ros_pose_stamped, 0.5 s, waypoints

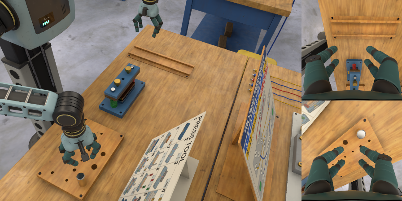R 480 -358 114, 0 1 -100, -59 -81 -1, 36, tips 18 -26 131, 19 26 131, -19 26 131, -19 -25 131. L 398 262 191, 0 0 -100, 100 1 0, 66, tips 19 41 131, 19 -41 131, -19 -41 131, -19 41 131. Camera 791 -629 803, -24 62 -74, 90 43 7
right_pose: {position: {x: 0.4802, y: -0.3583, z: 0.1143}, orientation: {x: -0.951, y: 0.311, z: 0.001, w: 0.004}}
right_gripper: {position: 0.0365}
right_thumb: {thumb_x: 0.0184, thumb_y: -0.0264, thumb_z: 0.1314}
right_index: {index_x: 0.0186, index_y: 0.0263, index_z: 0.1314}
right_middle: {middle_x: -0.0186, middle_y: 0.0256, middle_z: 0.1307}
right_ring: {ring_x: -0.0186, ring_y: -0.0253, ring_z: 0.1307}
left_pose: {position: {x: 0.3976, y: 0.2620, z: 0.1913}, orientation: {x: -0.705, y: -0.710, z: -0.001, w: 0.000}}
left_gripper: {position: 0.0660}
left_thumb: {thumb_x: 0.0190, thumb_y: 0.0413, thumb_z: 0.1306}
left_index: {index_x: 0.0186, index_y: -0.0410, index_z: 0.1311}
left_middle: {middle_x: -0.0186, middle_y: -0.0411, middle_z: 0.1311}
left_ring: {ring_x: -0.0186, ring_y: 0.0412, ring_z: 0.1310}

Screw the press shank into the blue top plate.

right_pose: {position: {x: 0.4857, y: -0.4025, z: 0.1037}, orientation: {x: -0.989, y: 0.146, z: -0.002, w: 0.002}}
right_gripper: {position: 0.0364}
right_index: {index_x: 0.0186, index_y: 0.0262, index_z: 0.1315}
right_middle: {middle_x: -0.0186, middle_y: 0.0259, middle_z: 0.1308}
right_ring: {ring_x: -0.0186, ring_y: -0.0257, ring_z: 0.1308}
left_pose: {position: {x: 0.3976, y: 0.2618, z: 0.1913}, orientation: {x: -0.705, y: -0.710, z: -0.001, w: 0.000}}
left_gripper: {position: 0.0668}
left_thumb: {thumb_x: 0.0190, thumb_y: 0.0419, thumb_z: 0.1306}
left_middle: {middle_x: -0.0186, middle_y: -0.0410, middle_z: 0.1312}
left_ring: {ring_x: -0.0186, ring_y: 0.0410, ring_z: 0.1310}
